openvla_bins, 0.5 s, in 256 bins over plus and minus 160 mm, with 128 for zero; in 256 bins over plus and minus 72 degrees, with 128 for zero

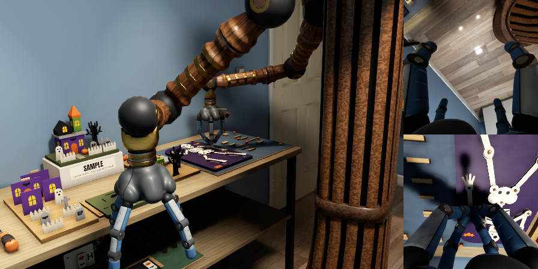R 49 28 1813, 4 96 26, -100 4 1, 10, tips 0 -16 178, 15 0 178, 0 14 177, -14 0 178. L -117 234 818, 5 97 26, 53 -24 81, 195, tips 0 110 179, 110 0 179, 0 -110 179, -110 0 179. Base. Camera 559, -4 -97 -26

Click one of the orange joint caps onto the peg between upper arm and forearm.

128 136 131 128 128 128 0 128 125 130 133 128 132 128 133 131 123 128 132 128 128 128 128 128 128 255 128 128 128 128 128 128 128 128 128 128 128 128 128 128 128
